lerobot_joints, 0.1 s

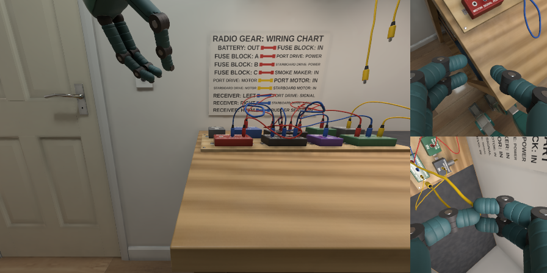R joints 150 63 -59 34 58 -109 8, 605 -449 500, 53 -23 -82, 80 -20 57, 0, tips 0 -8 129, 12 3 130, -12 3 130. L joints 130 83 -80 129 -78 57 -44, 450 83 191, 33 -46 -82, -58 -79 21, 26, tips 0 22 145, 12 -21 146, -12 -21 147. Torso joints 396. Base. Head 0 13. Camera 190 0 124, 98 0 -22, 0 -100 0
{"right_j1.pos": 149.8, "right_j2.pos": 63.3, "right_j3.pos": -59.3, "right_j4.pos": 33.9, "right_j5.pos": 58.4, "right_j6.pos": -109.2, "right_j7.pos": 8.4, "right_grip.pos": 0, "right_thumb_x.pos": 0.0, "right_thumb_y.pos": -7.6, "right_thumb_z.pos": 129.3, "right_index_x.pos": 11.5, "right_index_y.pos": 3.1, "right_index_z.pos": 130.1, "right_middle_x.pos": -11.5, "right_middle_y.pos": 3.2, "right_middle_z.pos": 130.4, "left_j1.pos": 130.3, "left_j2.pos": 83.0, "left_j3.pos": -79.8, "left_j4.pos": 129.2, "left_j5.pos": -77.6, "left_j6.pos": 57.3, "left_j7.pos": -44.4, "left_grip.pos": 20, "left_thumb_x.pos": 0.0, "left_thumb_y.pos": 22.1, "left_thumb_z.pos": 145.3, "left_index_x.pos": 11.5, "left_index_y.pos": -20.8, "left_index_z.pos": 146.4, "left_middle_x.pos": -11.5, "left_middle_y.pos": -20.7, "left_middle_z.pos": 146.8, "t1.pos": 395.6, "forward.pos": 0.0, "left.pos": 0.0, "turn_left.pos": 0.0, "pan.pos": 0.0, "tilt.pos": 12.5}

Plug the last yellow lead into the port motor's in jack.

{"right_j1.pos": 149.8, "right_j2.pos": 63.3, "right_j3.pos": -59.3, "right_j4.pos": 33.8, "right_j5.pos": 58.4, "right_j6.pos": -109.2, "right_j7.pos": 8.3, "right_grip.pos": 0, "right_thumb_x.pos": 0.0, "right_thumb_y.pos": -3.5, "right_thumb_z.pos": 126.7, "right_index_x.pos": 11.5, "right_index_y.pos": 0.6, "right_index_z.pos": 128.7, "right_middle_x.pos": -11.5, "right_middle_y.pos": -0.6, "right_middle_z.pos": 128.9, "left_j1.pos": 130.3, "left_j2.pos": 83.0, "left_j3.pos": -79.8, "left_j4.pos": 129.2, "left_j5.pos": -77.7, "left_j6.pos": 57.3, "left_j7.pos": -44.4, "left_grip.pos": 20, "left_thumb_x.pos": 0.0, "left_thumb_y.pos": 22.2, "left_thumb_z.pos": 145.3, "left_index_x.pos": 11.5, "left_index_y.pos": -20.9, "left_index_z.pos": 146.4, "left_middle_x.pos": -11.5, "left_middle_y.pos": -20.8, "left_middle_z.pos": 146.7, "t1.pos": 395.6, "forward.pos": 0.0, "left.pos": -0.1, "turn_left.pos": 0.0, "pan.pos": 0.0, "tilt.pos": 12.5}
